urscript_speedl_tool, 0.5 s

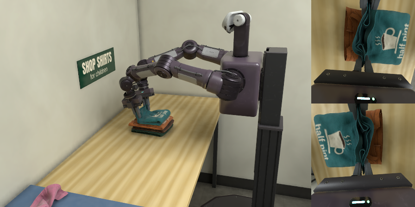R -76 659 1704, 14 96 -24, -91 22 35, 7. L -125 657 1585, 27 96 8, 90 -22 -36, 7. Base. Camera 1539, -1 35 94, 100 4 0

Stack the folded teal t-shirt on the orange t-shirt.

speedl(in_tool([-0.001, 0.017, 0.014, 0.04, 0.00, 0.01]), a=5) # right
rq_move(243) # right
speedl(in_tool([-0.003, -0.016, 0.014, -0.04, 0.00, 0.00]), a=5) # left
rq_move(245) # left
set_base([0.000, 0.000, 0.000])
